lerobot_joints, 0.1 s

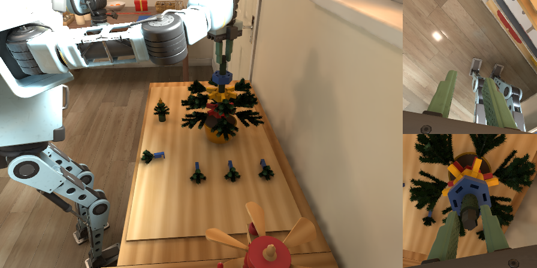R joints 115 46 -85 72 -88 102 -62, 568 -371 346, 0 0 -100, 100 -5 0, 28. L joints 96 61 -78 126 -93 95 66, 377 266 245, -1 0 -100, 3 -100 0, 34. Torso joints 477. Base. Camera -39 -1031 700, 49 63 -61, 79 -61 0
{"right_j1.pos": 114.5, "right_j2.pos": 46.5, "right_j3.pos": -85.4, "right_j4.pos": 71.6, "right_j5.pos": -88.3, "right_j6.pos": 101.6, "right_j7.pos": -61.6, "right_grip.pos": 25, "left_j1.pos": 96.1, "left_j2.pos": 61.4, "left_j3.pos": -78.4, "left_j4.pos": 126.4, "left_j5.pos": -92.6, "left_j6.pos": 94.8, "left_j7.pos": 66.3, "left_grip.pos": 31, "t1.pos": 476.8, "forward.pos": 0.0, "left.pos": 0.0, "turn_left.pos": 0.0}

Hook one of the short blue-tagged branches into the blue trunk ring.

{"right_j1.pos": 114.6, "right_j2.pos": 46.3, "right_j3.pos": -85.4, "right_j4.pos": 71.5, "right_j5.pos": -88.2, "right_j6.pos": 101.7, "right_j7.pos": -61.6, "right_grip.pos": 31, "left_j1.pos": 96.1, "left_j2.pos": 61.4, "left_j3.pos": -78.4, "left_j4.pos": 126.4, "left_j5.pos": -92.5, "left_j6.pos": 94.7, "left_j7.pos": 66.3, "left_grip.pos": 31, "t1.pos": 476.8, "forward.pos": 0.1, "left.pos": 0.0, "turn_left.pos": 0.0}
